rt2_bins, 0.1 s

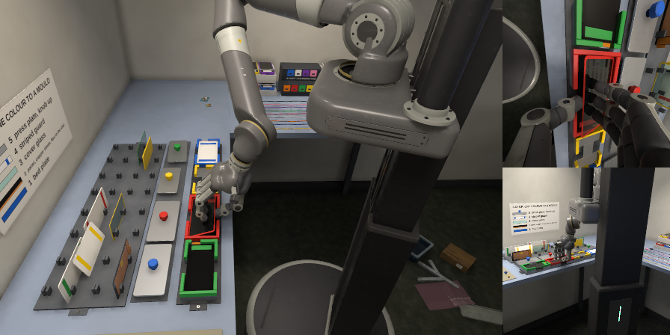R 384 155 44, 37 15 -92, 85 35 40, 16, tips 0 -17 172, 30 23 178, 0 23 178, -30 23 178. Base. Camera 82 784 712, 24 -77 -59, -95 -32 4

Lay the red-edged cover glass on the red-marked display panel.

0 127 127 130 128 129 129 207 128 126 128 128 128 128 128 128 128 128 128 128 128 128 128
